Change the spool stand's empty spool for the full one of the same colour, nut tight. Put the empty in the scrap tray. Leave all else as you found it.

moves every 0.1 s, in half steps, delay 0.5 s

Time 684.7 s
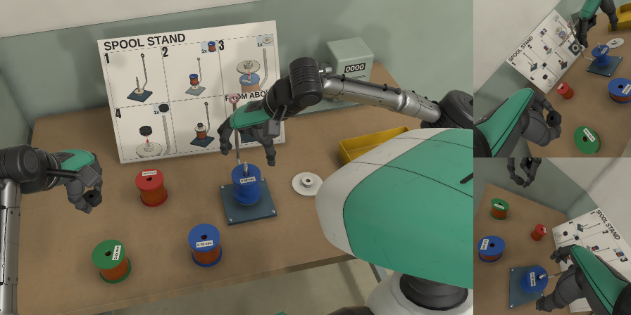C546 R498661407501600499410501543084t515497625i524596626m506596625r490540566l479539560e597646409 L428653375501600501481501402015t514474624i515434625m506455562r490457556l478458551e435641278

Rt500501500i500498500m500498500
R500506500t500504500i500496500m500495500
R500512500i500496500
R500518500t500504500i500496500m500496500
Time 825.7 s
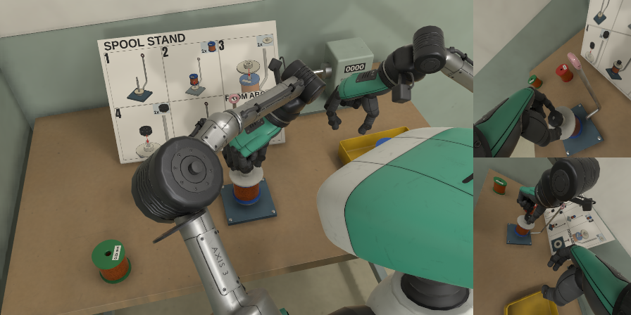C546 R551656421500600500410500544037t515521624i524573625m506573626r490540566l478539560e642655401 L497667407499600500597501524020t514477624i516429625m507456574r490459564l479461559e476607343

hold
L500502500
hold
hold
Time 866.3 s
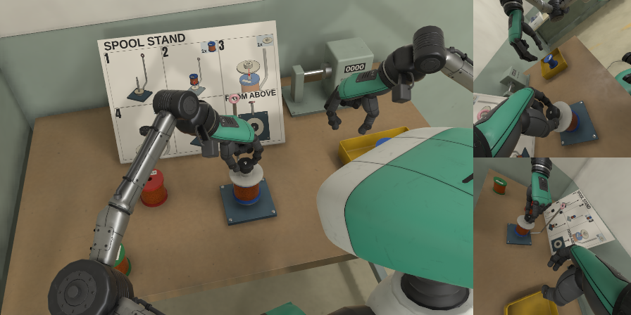C546 R551656421500600500410500544037t515521624i524573625m506573626r490540566l478539560e642655401 L493668406499600502409500458007t515459624i515419625m506456567r490460559l479460553e441648325

hold
Lr500498499l500499500
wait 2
L500498500500502500500
L500498500500512500500
L500498500500518500500
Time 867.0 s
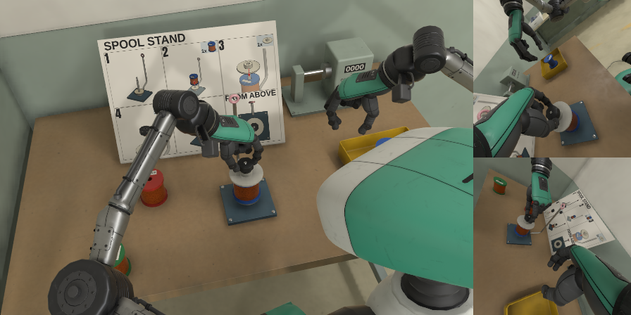C546 R551656421500600500410500544037t515521624i524573625m506573626r490540566l478539560e642655401 L493668406499600502409500458007t515459624i515419625m506455563r490457556l478458551e441648325

L501498499500522500500
L500498497500522500500
L500498497500522500500
L501498499500522500500
L501498499500524500500t498489496i503513499
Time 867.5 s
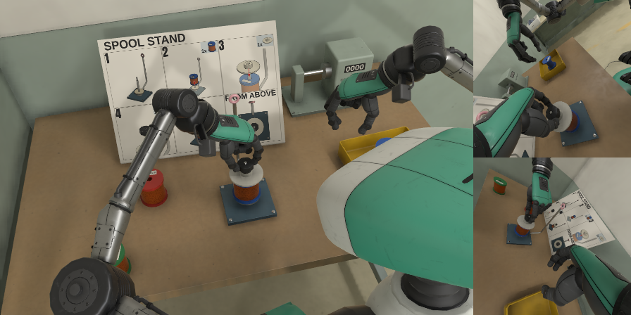C546 R551656421500600500410500544037t515521624i524573625m506573626r490540566l478539560e642655401 L493668406499600502407500463007t516459624i514419625m506455563r490457556l478458551e442649326

L503498497499524501500
L503498497499522501500
L501498499500516500500t496489496
L499498501500510500500
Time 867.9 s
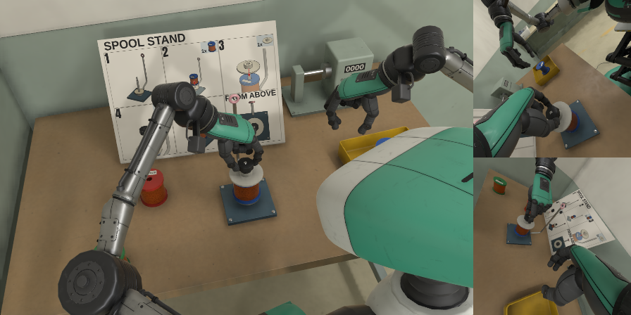C546 R551656421500600500410500544037t515521624i524573625m506573626r490540566l478539560e642655401 L493668406500600503403500477007t517459624i513419625m506455563r490457556l478458551e443649329

L500500503500508500500
L501500501501506501500
L500498500500506500500
L500498500500508500500
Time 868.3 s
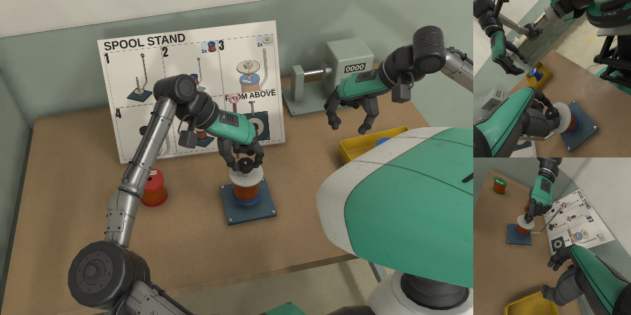C546 R551656421500600500410500544037t515521624i524573625m506573626r490540566l478539560e642655401 L493667406500600502400500493007t517460624i515420625m506455563r490457556l478458551e446649333

L501500501500508500500
L501498501500506500500
L501498499500510500500
L501498499501516501500
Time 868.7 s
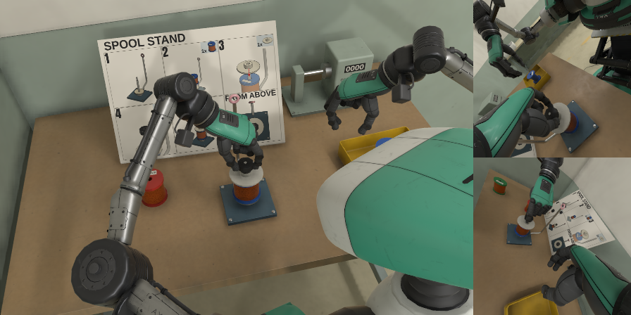C546 R551656421500600500410500544037t515521624i524573625m506573626r490540566l478539560e642655401 L493668406500600502400500498007t517459624i515420625m506455563r490457556l478458551e447649334

L500500500500520500500
L501498501499522501500
L500498500499522501500
L501500499500522500500
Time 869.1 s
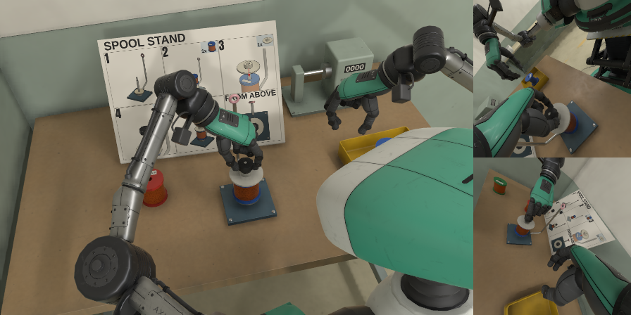C546 R551656421500600500410500544037t515521624i524573625m506573626r490540566l478539560e642655401 L493667406501600502400500504006t517459624i515420625m506455563r490457556l478458551e448649336

L501500499500522500500
L501498501500522500500
L501498501500522500500t498486495i501509499
L501498499500522500500
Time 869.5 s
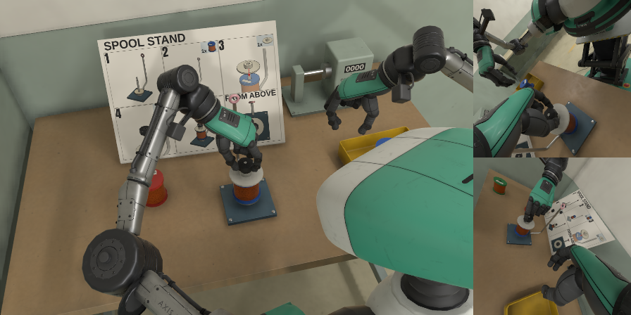C546 R551656421500600500410500544037t515521624i524573625m506573626r490540566l478539560e642655401 L493667406500600502402500519006t517459624i515421625m506455563r490457556l478458551e450649339

L501498499501522501500t498486495
L503498500500522503500
L503498500499518501500t498490496
Lt498488496i500508498
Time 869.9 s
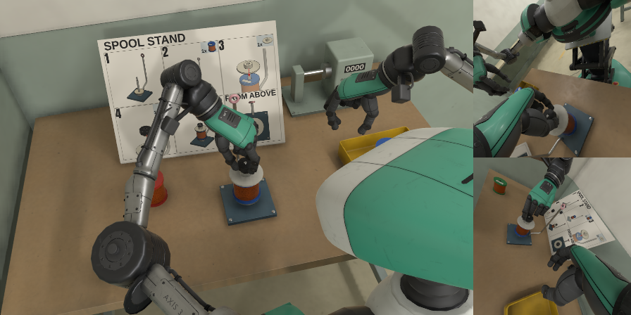C546 R551656421500600500410500544037t515521624i524573625m506573626r490540566l478539560e642655401 L493668405501600502406500535003t516458624i516425625m506455563r490457556l478458551e453649342

Li500507499
Lt500489497i499507499
Li500505499
Lt500493498i500503499
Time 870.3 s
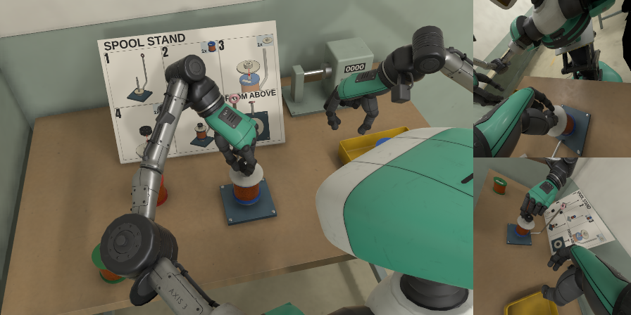C546 R551656421500600500410500544037t515521624i524573625m506573626r490540566l478539560e642655401 L492668405501600501413500549000t516454623i517428625m506455563r490457556l478458551e456648345

L506500503t498509502i499496500m500501504r500501502l500501501
Lt497531503i498486502r500502507l501501504
Lt497538501i498482501m500501509r500502506l501503506
Lt499532499i499484501m500500506l501502506
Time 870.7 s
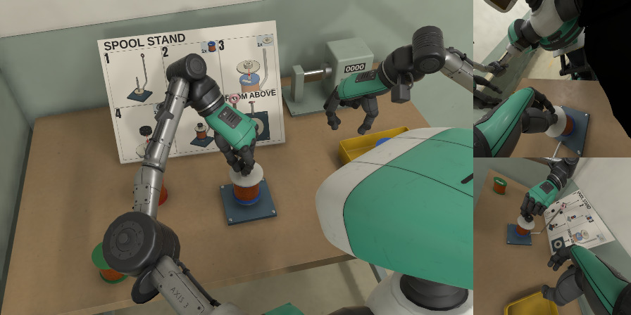C546 R551656421500600500410500544037t515521624i524573625m506573626r490540566l478539560e642655401 L492667405501600501414500551000t517450623i516433624m506455563r490457556l478458551e457648345

Li500493499m500500506r500500502l500501504
Lt500506499i500499500r500500502
Lr500500502l500500502
Lr500500502
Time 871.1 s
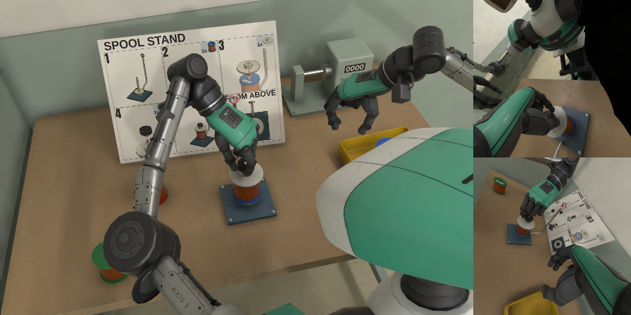C546 R551656421500600500410500544037t515521624i524573625m506573626r490540566l478539560e642655401 L493667405501600501414500551012t516467626i515425625m506456566r490459560l478459554e457648346

hold
Lr500501501
Lr500501501
hold
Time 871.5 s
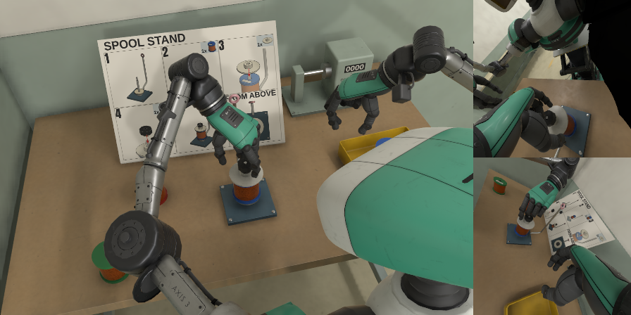C546 R551656421500600500410500544037t515521624i524573625m506573626r490540566l478539560e642655401 L493668405501600501414500551040t515491624i515415625m506457574r490459564l478461559e457648346

hold
L503498500500492500500
L504498501500484500500
L507498501500476500500e484492485
L510500504500470500500
L510500504501466499500
L510504504501464499500
L510502504500464500500e478502476
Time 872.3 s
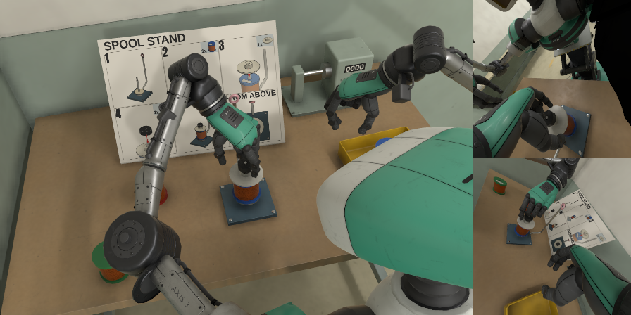C546 R551656421500600500410500544037t515521624i524573625m506573626r490540566l478539560e642655401 L493667405501600501413500549039t515491624i515416625m506457574r490460566l478461560e457648345

L509500503500464500500e480498475
L507500501500462500500
L504498501501460499500t500497500i500503500
L503502500501450499500t500495500i500505500
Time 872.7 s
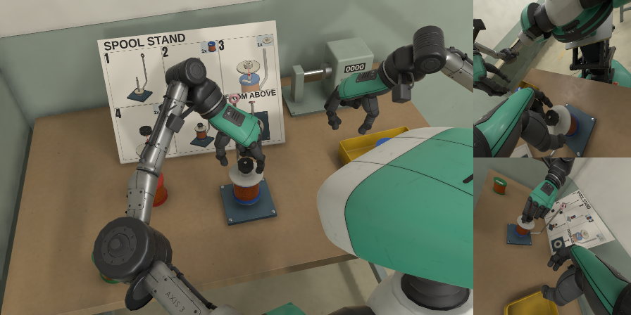C546 R551656421500600500410500544037t515521624i524573625m506573626r490540566l478539560e642655401 L495668406500600501404500526039t515491624i515416625m506457574r490460566l478461560e452648341

L500500500500436500500i500505500
L499498499500422500500t500496500i500505500e465490444
L499498499500412500500t500496500
L500498497500408500500t500498500i500503500l500500499
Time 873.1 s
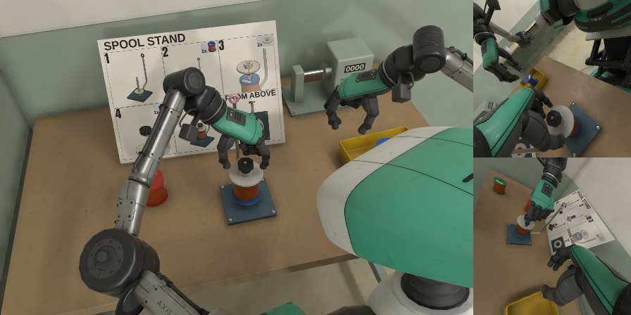C546 R551655421500600500410500544037t515521624i524573625m506573626r490540566l478539560e642654401 L497668407500600501400500502039t515491624i515416625m506457574r490460566l478461560e449648337

L501498499503408500500t500493500i501508499m500500499r500500498l501500498
L501498499503412500500t500499500i500502500m500500501r500499500l501500500
L501500499500418500500i500498500r500500501e500472494
L501500501500428500500r500500501l500500501
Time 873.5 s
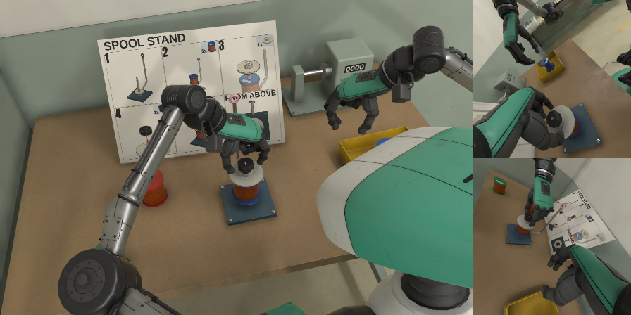C546 R551656421500600500410500544037t515521624i524573625m506573626r490540566l478539560e642655401 L497668407499600501410499457032t515486624i515421625m506457574r490460566l478461560e443648328

L501500501500436500500
L500498500500450500500
L500496500500462500500
L501498499500480500500
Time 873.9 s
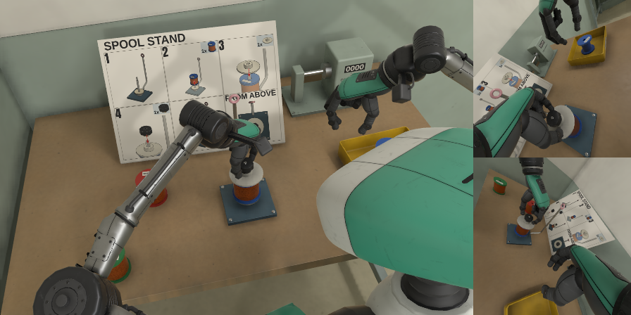C546 R551656421500600500410500544037t515521624i524573625m506573626r490540566l478539560e642655401 L497668407498600501456500410023t515481624i515428625m507457573r490460565l479461559e439644320

hold
hold
L500500500500500500500
hold
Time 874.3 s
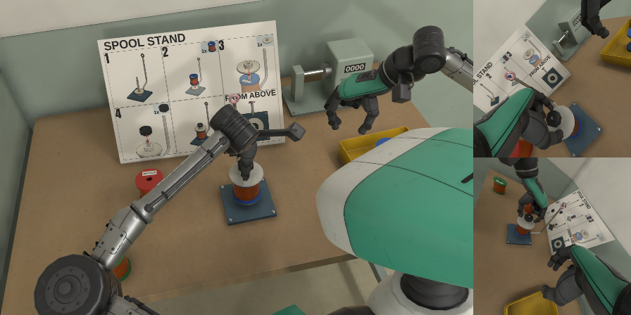C546 R551656421500600500410500544037t515521624i524573625m506573626r490540566l478539560e642655401 L497668407498600500502500400027t515482624i515424625m506457575r490460566l479461560e440640322

Lt500497500i500503500
Lt500495500i500505500
hold
Lt500496500i500505500
Lt500497500i500505500
Lt500497500i500505500
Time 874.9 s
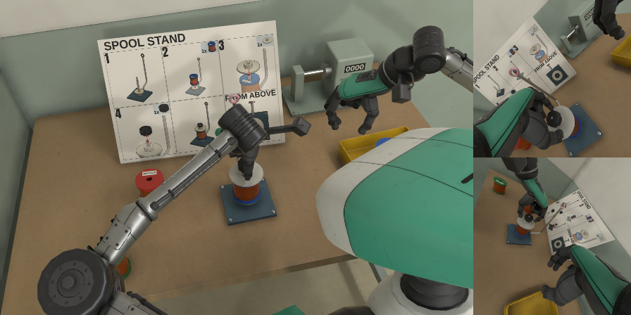C546 R551656421500600500410500544037t515521624i524573625m506573626r490540566l478539560e642655401 L497668407499600500511500401027t515482624i515424625m506457575r490460566l479461560e441639323

Lt500497500i499500500
Lt500499500i500502500
Lt501484496i502518495m500500498r500500498l500500499
Lt503469489i506533487m500500497r500500497l500500497
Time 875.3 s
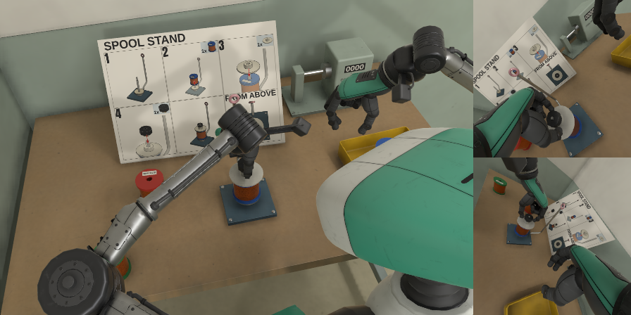C546 R551656421500600500410500544037t515521624i524573625m506573626r490540566l478539560e642655401 L497668407499600500511500401020t515478624i515429625m507457575r490460566l479461560e441639323

Lt505459481i508542478m500500497r500500497l501500497
L499498499i508540479m500500497r500500497
Lt504462483i508539481m500500497r500500497l501499497
Lt504461483m500500497r500500497
Lt504460481i508541479m500500497r500500497l500500498
Lm500500497r500500497l500500498
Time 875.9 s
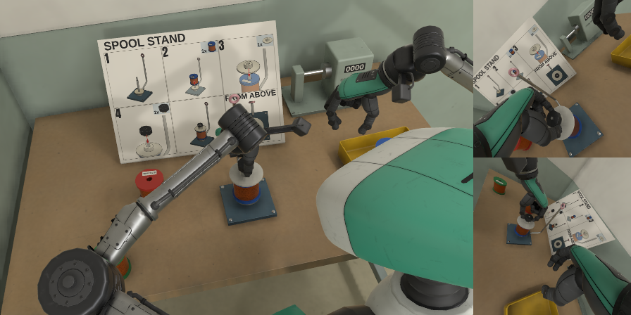C546 R551656421500600500410500544037t515521624i524573625m506573626r490540566l478539560e642655401 L497668407499600500511500401014t516474624i515433625m507457572r490460564l479461558e441639323

Li508541479m500500497l500500498
hold
L497498500500502500500m500500497r500499499l500499498
L499498499500504500500
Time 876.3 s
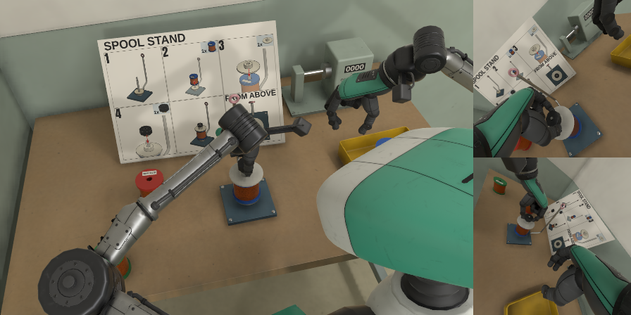C546 R551656421500600500410500544037t515521624i524573625m506573626r490540566l478539560e642655401 L497668407499600500511500401013t516473624i515433625m507457569r490460560l479460555e441639323

L499500499500506500500
L499500499500508500500m500498499r499499499l500499499
L497500500500508500500
L497498500500506500500
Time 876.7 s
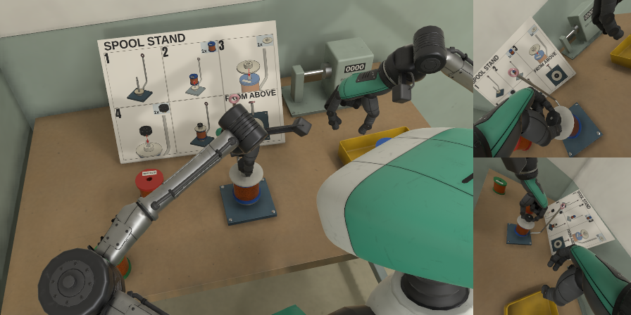C546 R551656421500600500410500544037t515521624i524573625m506573626r490540566l478539560e642655401 L497668407499600500510500401013t516473624i515433625m507457565r490460558l479460552e441639323

L497498500500506500500t502460481r500498499
L499500499500506500500
L499500499500508500500e497494492
L499500499500508500500e497494492
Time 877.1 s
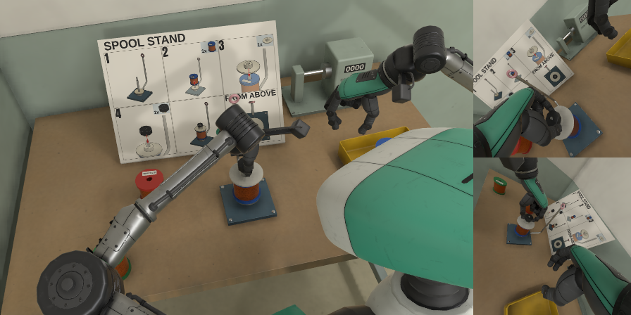C546 R551656421500600500410500544037t515521624i524573625m506573626r490540566l478539560e642655401 L497668407499600500505500400013t517472624i515433625m507455563r490459557l478459551e441640323

L497500500500508500500e498500496
L497500500500506500500
L497500500500506500500
L497498497500508500500
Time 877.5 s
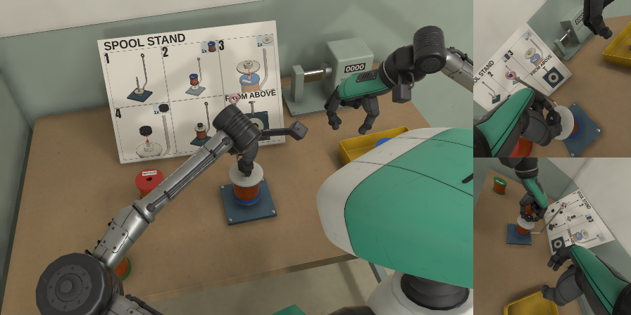C546 R551656421500600500410500544037t515521624i524573625m506573626r490540566l478539560e642655401 L497668407498600500501500400014t517472624i515433625m507455563r490457556l478458550e441640322

L497498500500508500500
L497498500500508500500t499462481i508542478
L497498500500508500500
L497498500500508500500
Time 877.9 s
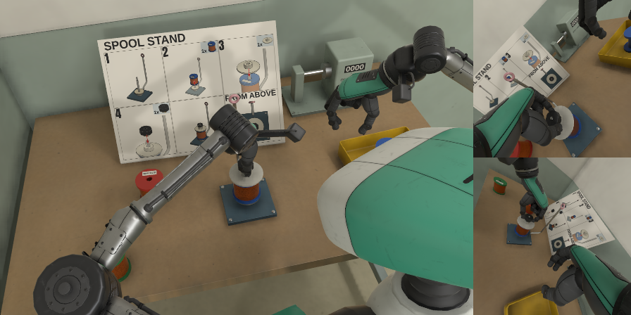C546 R551656421500600500410500544037t515521624i524573625m506573626r490540566l478539560e642655401 L497668407498600500496500400013t518472624i515433625m507455563r490457556l478458550e440639321

L499498499500508500500
L499498499500508500500
hold
L497498500500504500500t497462482
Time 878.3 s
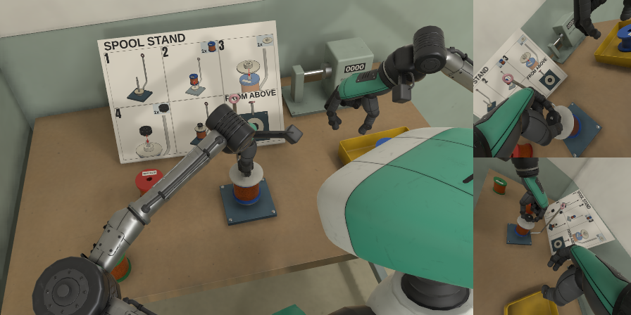C546 R551656421500600500410500544037t515521624i524573625m506573626r490540566l478539560e642655401 L497668407498600500490500400013t519472624i515433625m507455563r490457556l478458550e440640321

hold
L497498500500504500500
hold
L496498499500504500500
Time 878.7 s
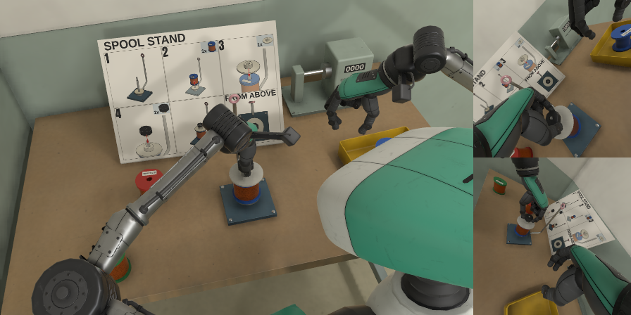C546 R551656421500600500410500544037t515521624i524573625m506573626r490540566l478539560e642655401 L497668407498600500485500401012t519471623i515433625m507455563r490457556l478458550e440640320

hold
L497498500500504500500t496462482
hold
L497498500500504500500
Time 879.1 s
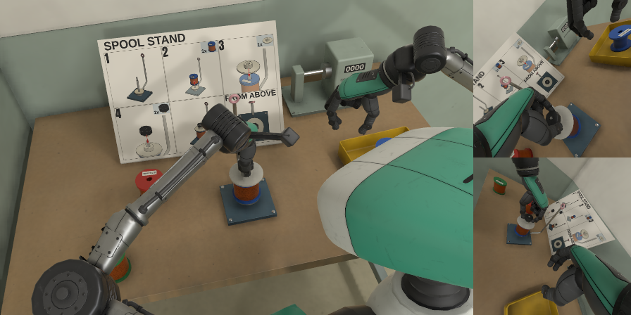C546 R551656421500600500410500544037t515521624i524573625m506573626r490540566l478539560e642655401 L497668407498600500484500401012t519471623i515433625m507455563r490457556l478458550e440641320

hold
L497500500500504500500
L497498500500506500500t495462481i508543477
L497498500500508500500
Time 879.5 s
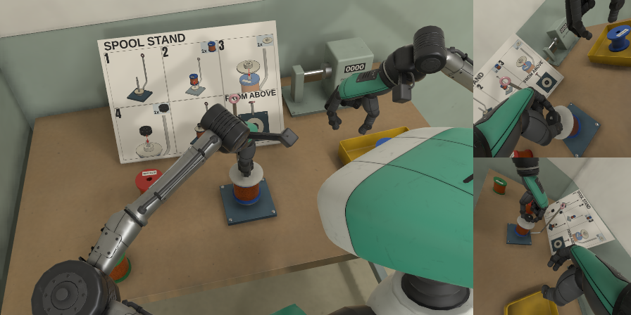C546 R551656421500600500410500544037t515521624i524573625m506573626r490540566l478539560e642655401 L497668407498600500482500402013t519471624i515433625m507455563r490457556l478458550e439641320

L497500500500508500500
L496500499500508500500
L496500499500508500500
L497500500500508500500t494462482
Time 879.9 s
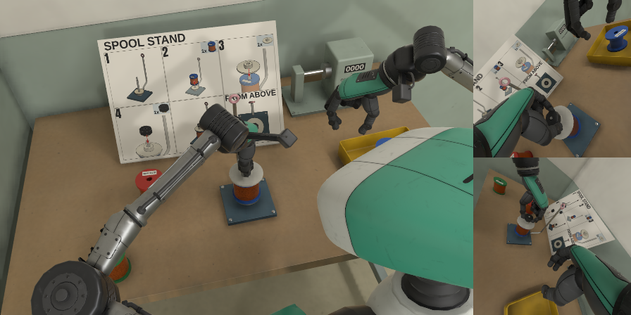C546 R551656421500600500410500544037t515521624i524573625m506573626r490540566l478539560e642655401 L497668407498600500480500402013t519471624i515433625m507455563r490457556l478458550e439641320

L497500500500508500500
L499500499500508500500
L499500499500506500500
hold
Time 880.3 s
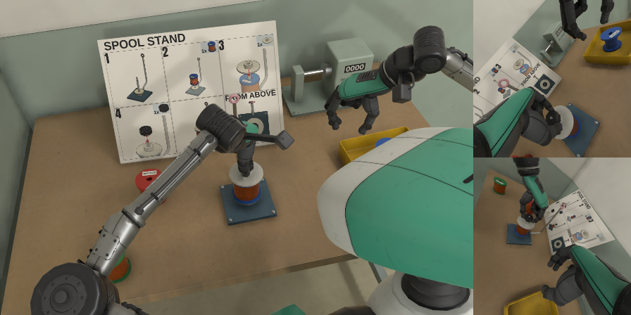C546 R551656421500600500410500544037t515521624i524573625m506573626r490540566l478539560e642655401 L497668406498600500475500403013t518471623i515432625m507455563r490457556l478458550e439642320

hold
Lt498480493i504524492
Lt501500500i500501500
Lt500501500i500499500
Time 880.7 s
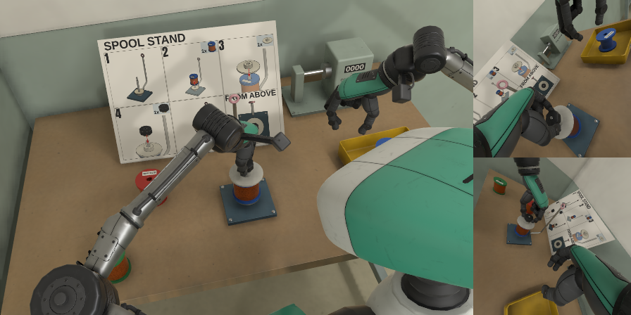C546 R551656421500600500410500544037t515521624i524573625m506573626r490540566l478539560e642655401 L497668406498600501471500404013t514471623i515432625m507455563r490457556l478458550e439642319

L499500499t499501500i500498500
Lt499501500i500499500
Lt499502500i500498500
Lt500510500i501492500m500501504r500502504l501502502
Lt500512500i500488500m500502507r500501504l500502505
Li500493500m500502507r500502507l500501504
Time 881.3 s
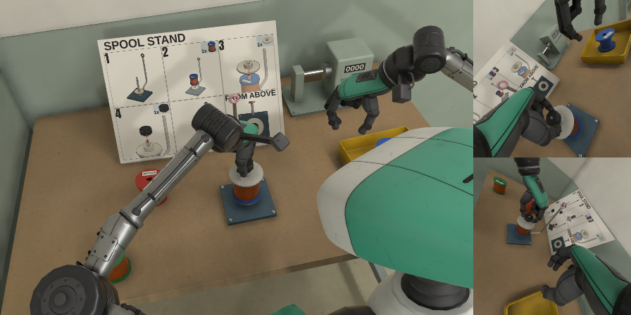C546 R551656421500600500410500544037t515521624i524573625m506573626r490540566l478539560e642655401 L497668407498600501470500405016t515473624i514430625m507455563r490457556l478458550e439642319

Li500499500m499500506l500501506
Lm499500505r500500503
Lr500500502
Lm500500502r500500502l501500502
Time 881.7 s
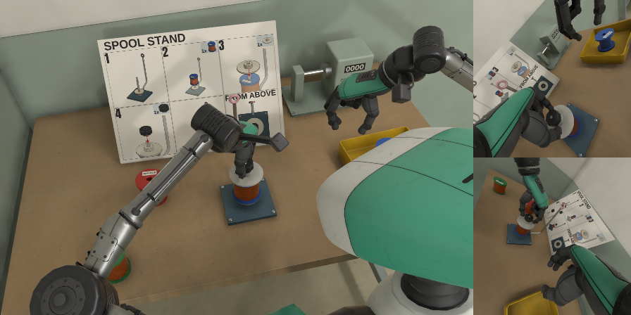C546 R551656421500600500410500544037t515521624i524573625m506573626r490540566l478539560e642655401 L497668406498600501470500405024t514479624i515424625m507455565r490458558l479460552e439642319

hold
Lr500500501
hold
hold
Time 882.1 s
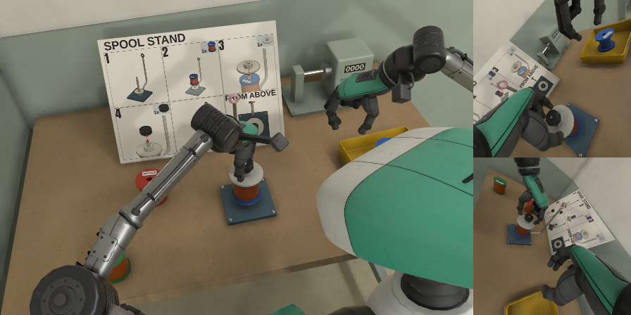C546 R551656421500600500410500544037t515521624i524573625m506573626r490540566l478539560e642655401 L497668406498600501470500405032t514486624i515421625m506457573r490459564l478461558e439642319

R504498498500502500500t500494501i500506501m500506500 L500488500
R507496498t500488501i500511501m500511500 L500476500
R508494497500504500500t500484500i500515500m500516500 L500470500
R511494497500506500500t500482500i500517500m500517500 L501468499
R511492497500506500500t500482500i500517500m500517500 L501464499
R513490495500506500500t500483498i500513499m500516499 L501460499t500503501i500497500
R511490494500506500500i500509498 L496460496500498500500t500508501i500492500
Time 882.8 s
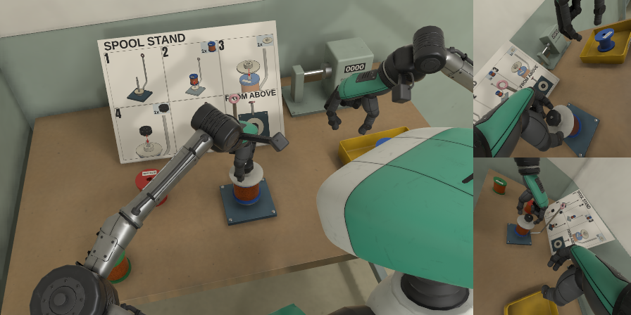C546 R551656421500600500410500544040t515520624i524575625m506575626r490540566l478539560e642655401 L497668406498600501470500405033t514486624i515421625m506456574r490459566l479461560e439642319

R513492493500506500500 L488464489500496500500t500513500i500486500e500482492
R514492494500506500500m500502500 L477474481500494500500t500516500i500484500e492486476
R514490494500508500500 L468484472500490500500t501517499i501483499
R514490494500508500500 L463488467500488500500t501513498i501488498
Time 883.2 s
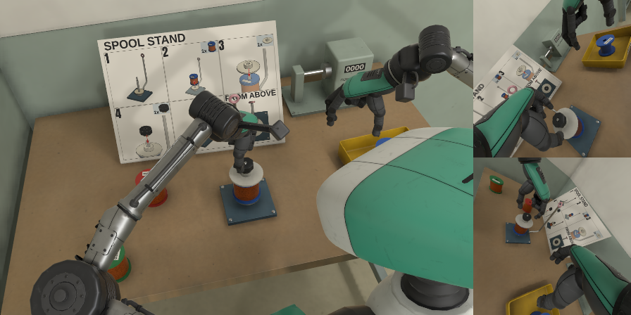C546 R553654420500600500412500548083t515498625i524597626m506596626r490540566l478539560e644654400 L497661406499600501470500405033t514486624i515421625m506456574r490459566l479461560e440640320

R515488495500508500500 L458488463500490500500
R518488495500508500500 L460490461499490501500t500503499
R518488493500508500500 L461492460499488501500
R517490494500510500500 L461490460499488499500
